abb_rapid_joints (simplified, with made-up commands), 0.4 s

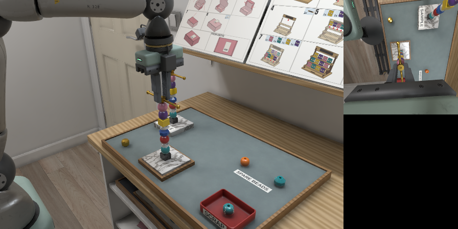R joints -3 9 -34 88 5 85 -121, 441 -205 229, 0 0 -100, 100 -1 0, 17. Torso joints 376. Camera 30 -779 525, 54 71 -44, 78 -62 -4
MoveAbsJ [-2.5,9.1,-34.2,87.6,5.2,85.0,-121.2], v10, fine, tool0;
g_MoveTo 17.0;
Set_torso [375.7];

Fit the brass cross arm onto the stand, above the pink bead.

MoveAbsJ [-2.5,9.1,-34.1,88.4,5.2,84.1,-121.2], v20, fine, tool0;
g_MoveTo 0.0;
